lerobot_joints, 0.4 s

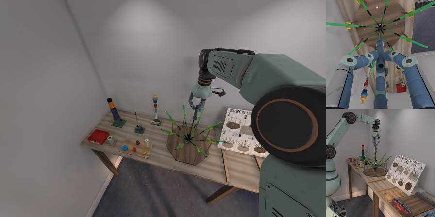R joints -17 24 69 -2 80 -123, 527 157 350, -1 0 -100, -77 64 1, 10, tips 0 -13 146, 11 7 147, -12 6 148. Torso joints 272. Base. Camera 54 230 740, 72 18 -67, 24 -97 0
{"j1.pos": -17.0, "j2.pos": 24.1, "j3.pos": 68.6, "j4.pos": -2.2, "j5.pos": 79.9, "j6.pos": -123.2, "grip.pos": 7, "thumb_x.pos": 0.0, "thumb_y.pos": -13.2, "thumb_z.pos": 146.5, "index_x.pos": 10.6, "index_y.pos": 6.8, "index_z.pos": 147.1, "middle_x.pos": -11.8, "middle_y.pos": 6.0, "middle_z.pos": 147.6, "t1.pos": 271.5, "forward.pos": 0.0, "left.pos": 0.0, "turn_left.pos": 0.0}

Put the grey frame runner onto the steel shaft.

{"j1.pos": -15.6, "j2.pos": 24.3, "j3.pos": 70.5, "j4.pos": 0.4, "j5.pos": 77.7, "j6.pos": -128.3, "grip.pos": 0, "thumb_x.pos": 0.0, "thumb_y.pos": -4.9, "thumb_z.pos": 142.4, "index_x.pos": -1.7, "index_y.pos": 0.5, "index_z.pos": 140.7, "middle_x.pos": 1.3, "middle_y.pos": -1.9, "middle_z.pos": 140.6, "t1.pos": 271.5, "forward.pos": 0.0, "left.pos": 0.1, "turn_left.pos": 0.0}
